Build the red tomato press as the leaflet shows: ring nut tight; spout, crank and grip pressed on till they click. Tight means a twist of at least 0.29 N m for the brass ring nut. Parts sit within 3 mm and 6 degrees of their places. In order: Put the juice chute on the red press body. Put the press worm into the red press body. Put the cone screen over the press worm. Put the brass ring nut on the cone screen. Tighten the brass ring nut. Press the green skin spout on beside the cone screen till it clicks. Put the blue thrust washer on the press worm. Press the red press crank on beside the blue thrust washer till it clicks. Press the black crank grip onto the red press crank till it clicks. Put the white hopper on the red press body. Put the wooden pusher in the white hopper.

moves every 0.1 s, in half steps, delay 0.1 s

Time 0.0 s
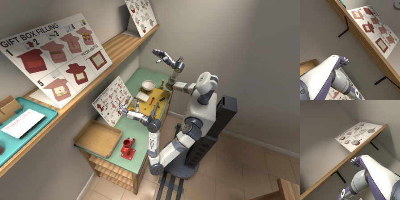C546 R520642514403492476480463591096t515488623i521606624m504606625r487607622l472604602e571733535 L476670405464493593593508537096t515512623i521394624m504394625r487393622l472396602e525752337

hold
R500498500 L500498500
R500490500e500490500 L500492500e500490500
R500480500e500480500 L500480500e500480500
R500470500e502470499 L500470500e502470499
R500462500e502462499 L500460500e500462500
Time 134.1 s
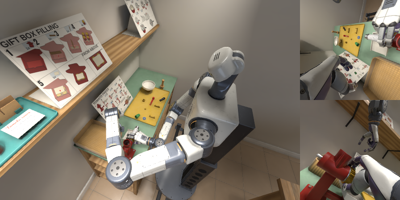C546 R479740377437574524431433527053t516514625i524582625m505582625r490541557l479539552e565709432 L449702397445581521438477425044t515483624i523424626m506423625r490460566l479461559e481647293

R496496502490500474500
R496498502490500474500
R496498502492500479500t503544485r500502499l500501499
R498500501495500485500
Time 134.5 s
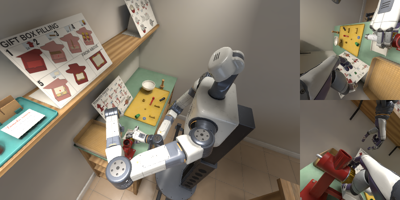C546 R479740377449584520422446531048t517515625i524582625m504573624r490542557l478541551e565709433 L449702397445581521438477425044t515483624i523424626m506423625r490460566l479461559e481647293

R499498498503500505500t501544485i497476496m502490498l500501499
hold
hold
hold
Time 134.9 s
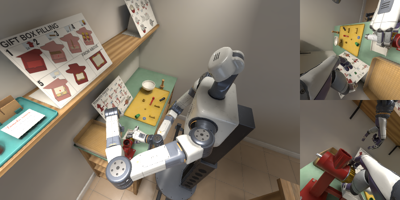C546 R480740377448583521423444531048t517515625i524583625m505574624r490543556l478542551e565709433 L449702397445581521438477425044t515483624i523424626m506423625r490460566l479461559e481647293

hold
R496496500497498493500
R496496500496498487500
R496496500496498487500
R495496498497498488500
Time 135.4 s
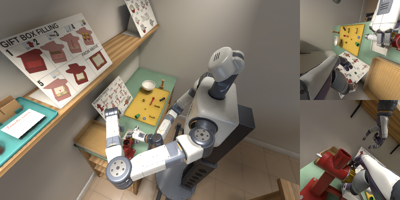C546 R480740377452585519421448532048t517515625i524582625m505574624r490543556l478542551e565709433 L449702397445581521438477425044t515483624i523424626m506423625r490460566l479461559e481647293

hold
Rt500543485
hold
hold
R499500498500500500500
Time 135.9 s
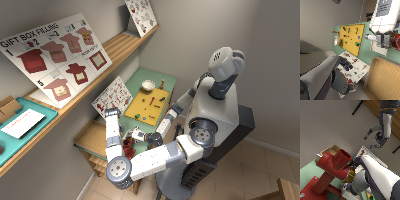C546 R480740377454587518419451532048t516515625i524582625m505574624r490543556l478542551e565709433 L449702397445581521438477425044t515483624i523424626m506423625r490460566l479461559e481647293

hold
hold
R497500499
R500500500500500500500
hold
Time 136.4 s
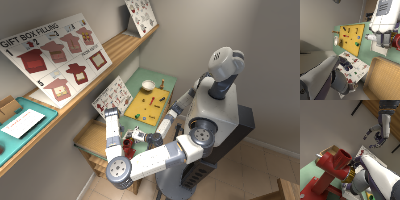C546 R480740377453586518420449533048t516515625i524582625m505574624r490543556l478542551e565709432 L449702397445581521438477425044t515483624i523424626m506423625r490460566l479461559e481647293

hold
hold
R500500500500500500500
hold
hold
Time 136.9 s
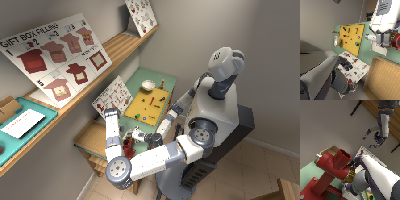C546 R480740377452586519421448534048t515516625i524583625m505574624r490543556l478542551e565709432 L449702397445581521438477425044t515483624i523424626m506423625r490460566l479461559e481647293

hold
Rt499535490i498480497m501491498
Rt499514498i499492499m501496499
Rt500499500i500501500m500501500
Rt500497500i500503500m500503500
Rt500496499i500505500m500505500
Rt500484499i499515500m501517501r500499502l500499501
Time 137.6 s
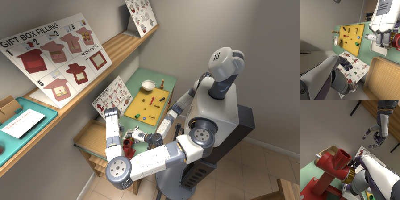C546 R480740377452586519421448534053t516513625i525585625m505576624r490543556l478542551e565709432 L449702397445581521438477425044t515483624i523424626m506423625r490460566l479461559e481647293

Rm501521500r500498506l501498505
Rt500491500i499506500m502520500r500498504l500499504
R500498500i500496500m501506500r500497504l501499506
R505484497500496491500t500502500i500494500m501497500r500498504
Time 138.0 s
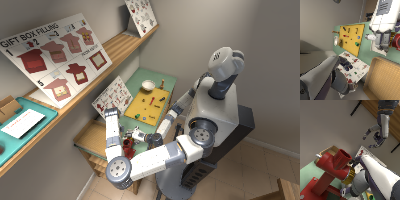C546 R480740377452586519421449533084t515499624i524597626m506598625r490541560l478540555e565709432 L449703397445581521438477425044t515483624i523424626m506423625r490460566l479461559e481647293

R513466494499496489500l501499504
R521446499498498492500m500496500l500500502
R530440512496502495500r500501502
R524454551490506494500l500500501e514500544
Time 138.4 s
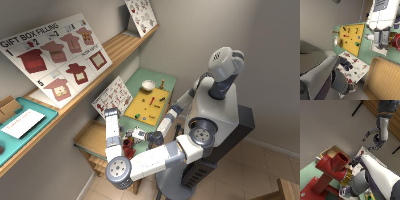C546 R483733377456588517418453532077t515501624i524592626m507593625r490539564l479539559e566709434 L449703397445581521438477425044t515483624i523424626m506423625r490460566l479461559e481647293

R514476591487508491500e522498569
R505492617486510489500e529494588
R504498624486510489500r500500501e536490589
R504498624487508491500e539484590
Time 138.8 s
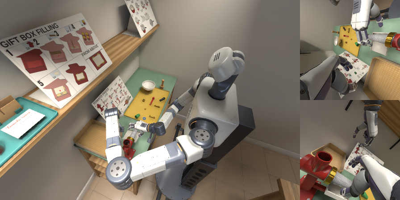C546 R486728393462592511417461540076t515501624i524592626m506592625r490540566l478539560e571708449 L449703397445581521438477425044t515483624i523424626m506423625r490460566l479461559e481647293

R503500623489508492500e540480589
R504498620490508494500e541476587
R503500623489508492500e542470584
R503508623489508492500e545468580
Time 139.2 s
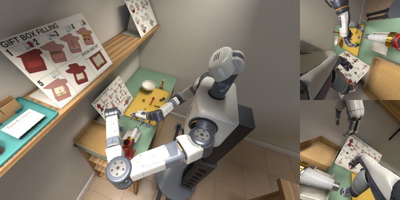C546 R487728417468595506418469547076t515501624i524592626m506592625r490540566l479539560e579704466 L449702397445581521438477425044t515483624i523424626m506423625r490460566l479461559e481647293

R503518618489506492500e546466573
R504538611489508492500e547468562
R503558603489508492500
R503580590489508492500
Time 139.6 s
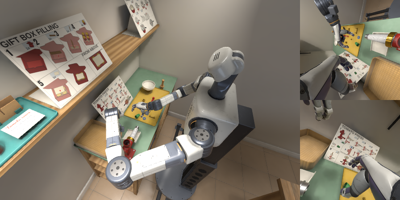C546 R488733439474596501419477553076t515501624i524592626m506592625r490540566l479539560e588698478 L449702397445581521438477425044t515483624i523424626m506423625r490460566l479461559e481647293

R502590579488506493500
R503576558490506494500
R502554541494504496500
R501530521
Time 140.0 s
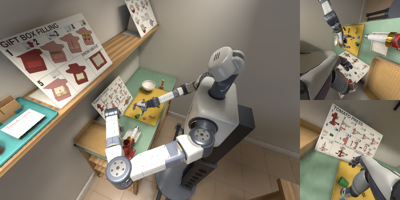C546 R488748452478597495420485558076t515501624i524592626m506592625r490540566l479539560e593697480 L449703397445581521438477425044t515483624i523424626m506423625r490460566l479461559e481647293

hold
hold
hold
R497526499500502500500t500507500i500490500m500489500e493506495
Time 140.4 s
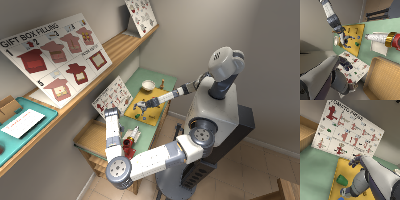C546 R488751454478597494420486558076t515501624i524592626m506592625r490540566l479539560e593697480 L449702397445581521438477425044t515483624i523424626m506423625r490460566l479461559e481647293

R496552500i500489500
R494566501500504500500t500507500m500495500
R494560501t499506500m500497500
R493550499m500498500
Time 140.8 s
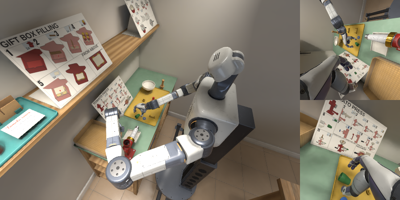C546 R487760454478597494421486560060t516508624i524582626m506583625r490540566l479539560e592700476 L449702397445581521438477425044t515483624i523424626m506423625r490460566l479461559e481647293

R496540500t500513500i500495500m500492499r500501498l500500498
R496528500t500504500i500498500m500498500r500500499l501500500
R498518501t500500501i500501500m500501500r499500500
R498508501r500500501l500500501
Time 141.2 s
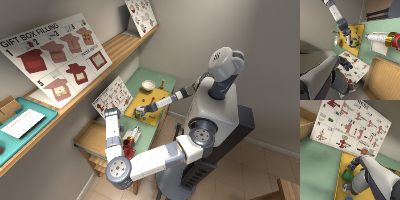C546 R486767454478597494421486560047t515517624i524579626m506579625r490540565l479539559e591702474 L449702397445581521438477425044t515483624i523424626m506423625r490460566l479461559e481647293

Rt500497500i500502500
hold
hold
Rt500505500i500495500m500495500
hold
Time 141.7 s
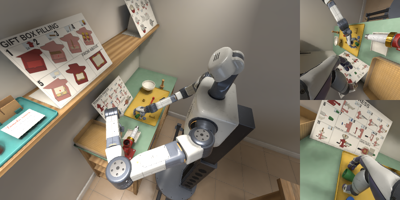C546 R486768454478597494421486560053t515513624i524581626m506581625r490540566l478539560e591702473 L449702397445581521438477425044t515483624i523424626m506423625r490460566l479461559e481647293

Rt500505500i500495500
Rt500504500i500495500m500495500
Rt500504500i500494500
Rt500504500i500494500m500496500
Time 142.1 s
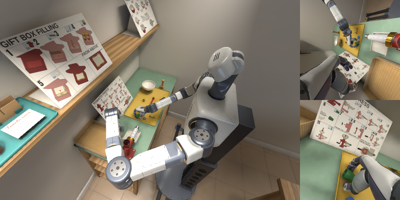C546 R486768454478597494421486560041t515518624i524574626m506575625r490540566l478539560e591702473 L449702397445581521438477425044t515483624i523424626m506423625r490460566l479461559e481647293

Rt500504500i500494500m500496500
Rt500504500i500494500m500496500
Rt500504500i500494500m500496500
Rt500500499i500499500m500496501
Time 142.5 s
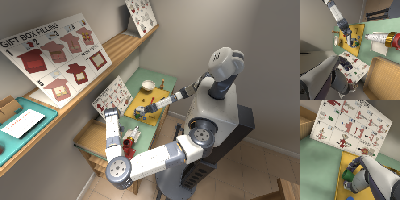C546 R486768454478597494421486560032t515522625i524568626m506570625r490540566l478539560e591702473 L449702397445581521438477425044t515483624i523424626m506423625r490460566l479461559e481647293

Rm500496500
Rm500495500
Rt500504500i499496499m500499499
Rt501512498i499492498m500497498r500500498l501500498
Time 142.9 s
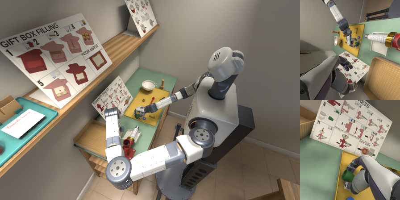C546 R486768454478597495421486560031t515521624i524568626m506566626r490540566l478539560e591702473 L449702397445581521438477425044t515483624i523424626m506423625r490460566l479461559e481647293

Rt501519496i499490497m500494497r500500497
Rt502520495i499490497m500492497l501500497
R500492500i499490497r500500497l501500497
R500480500r500500497
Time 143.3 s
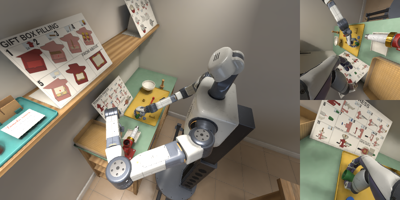C546 R486768454478597494421486560028t514524624i524566625m507566625r490540563l479539557e591702474 L449702397445581521438477425044t515483624i523424626m506423625r490460566l479461559e481647293

R500456500503498501500r500500497l501500498e500486518
R501434497506496504500r500500497l500500498e505482524
R502412495511494510500e511480528
R505398491518490518500r500501497l500500498e519482526
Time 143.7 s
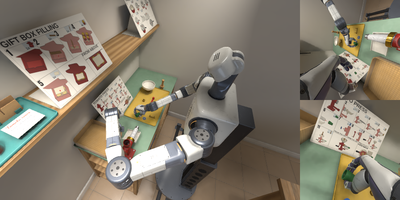C546 R486758454477597497421483558027t514524624i524566625m507566625r491540560l479539554e592699477 L449702397445581521438477425044t515483624i523424626m506423625r490460566l479461559e481647293

R509400473524486522500e521490516
R517424443527484525500e520506495
R525454413527484525500t503518496r499501498l500501499e518524472
R528480391525486526500e515538453
